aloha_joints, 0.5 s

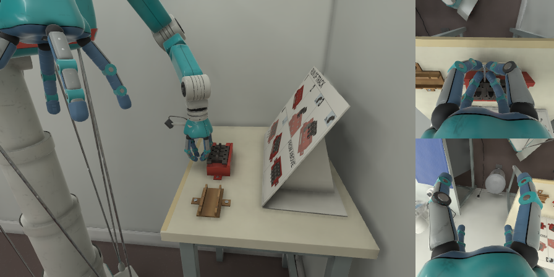R joints 71 5 -63 87 56 -107 -3, 399 44 341, 19 -12 -97, 2 99 -12, 126, tips 0 -73 123, 72 0 123, 0 72 123, -72 0 123. L joints -22 45 -22 107 33 -68 19, 177 404 41, -1 -1 -100, -100 6 0, 13, tips 0 14 123, 16 0 123, 0 -12 122, -12 0 122. Torso joints 663. Base. Camera 724 -9 426, -70 57 -43, 65 76 -5
[-0.383, 0.790, -0.384, 1.870, 0.578, -1.191, 0.329, 0.10, 0.000, 0.014, 0.123, 0.016, 0.000, 0.123, 0.000, -0.012, 0.122, -0.012, 0.000, 0.122, 1.242, 0.083, -1.104, 1.515, 0.978, -1.873, -0.056, 1.00, 0.000, -0.073, 0.123, 0.072, 0.000, 0.123, 0.000, 0.072, 0.123, -0.072, 0.000, 0.123, 0.663, 0.000, 0.000, 0.000]

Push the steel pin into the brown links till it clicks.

[-0.670, 0.458, -0.250, 1.987, -0.059, -0.962, 0.784, 0.30, 0.000, 0.026, 0.123, 0.026, 0.000, 0.123, 0.000, -0.025, 0.123, -0.025, 0.000, 0.123, 1.242, 0.084, -1.103, 1.514, 0.978, -1.873, -0.057, 1.00, 0.000, -0.073, 0.123, 0.072, 0.000, 0.123, 0.000, 0.072, 0.123, -0.072, 0.000, 0.123, 0.663, 0.000, 0.000, 0.000]
